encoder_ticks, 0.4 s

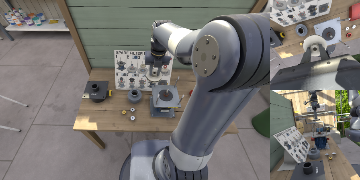R joints -10 21 87 0 73 9, 467 72 333, -1 0 -100, 2 -100 0, 29. Torso joints 503. Base. Camera 14 157 799, 59 2 -81, 4 -100 0
1934,2290,3034,2046,2875,2150,29,503,0,0,2048

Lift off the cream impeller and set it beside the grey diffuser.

1804,2395,2984,2052,2817,2278,1,503,0,0,2048
